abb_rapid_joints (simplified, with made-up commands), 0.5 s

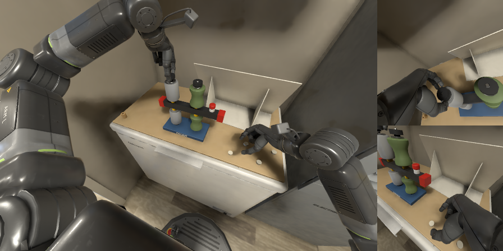R joints 43 30 -34 126 51 -84 55, 420 -40 959, -13 49 -87, 97 26 0, 32, tips 16 15 124, 15 79 125, 6 43 74, -10 40 66, -22 39 59. L joints 115 56 -81 107 75 -99 66, 489 286 1143, 0 -1 -100, -94 -34 0, 37, tips 15 -21 124, 23 -73 125, 6 -73 125, -10 -41 62, -21 -39 55. Torso joints 268. Base. Head 23 44. Camera 97 34 1357, 62 29 -73, 40 -92 -2
T_ROB_R: MoveAbsJ [42.7,30.4,-33.7,125.8,51.2,-84.4,55.0], v10, fine, tool0;
T_ROB_R: g_MoveTo 31.5;
T_ROB_R: Set_thumb [15.6,14.8,124.2];
T_ROB_R: Set_index [14.7,79.1,124.9];
T_ROB_R: Set_middle [6.4,43.5,73.8];
T_ROB_R: Set_ring [-9.7,39.9,66.0];
T_ROB_R: Set_little [-21.7,39.4,59.5];
T_ROB_L: MoveAbsJ [115.2,56.0,-81.5,106.8,74.5,-98.6,66.1], v10, fine, tool0;
T_ROB_L: g_MoveTo 37.3;
T_ROB_L: Set_thumb [14.8,-21.1,123.9];
T_ROB_L: Set_index [23.3,-73.5,125.4];
T_ROB_L: Set_middle [6.2,-73.3,124.9];
T_ROB_L: Set_ring [-9.9,-40.9,62.0];
T_ROB_L: Set_little [-21.4,-39.5,55.2];
Set_torso [268.3];
Set_base [0.0,0.0,0.0];
Set_head [23.5,44.0];

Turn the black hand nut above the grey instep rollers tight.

T_ROB_R: MoveAbsJ [42.7,30.4,-33.7,125.8,51.3,-84.4,55.0], v10, fine, tool0;
T_ROB_R: g_MoveTo 31.7;
T_ROB_R: Set_thumb [16.1,14.6,124.7];
T_ROB_R: Set_index [14.7,79.2,124.9];
T_ROB_R: Set_middle [6.4,43.5,73.9];
T_ROB_R: Set_little [-21.6,39.4,59.6];
T_ROB_L: MoveAbsJ [118.1,50.8,-86.0,105.1,72.7,-107.7,83.8], v50, fine, tool0;
T_ROB_L: g_MoveTo 37.6;
T_ROB_L: Set_thumb [14.7,-21.2,123.9];
T_ROB_L: Set_index [23.3,-73.4,125.4];
T_ROB_L: Set_middle [6.1,-73.2,124.9];
T_ROB_L: Set_ring [-9.8,-40.8,65.8];
T_ROB_L: Set_little [-20.4,-38.5,58.2];
Set_base [-0.1,0.0,0.0];
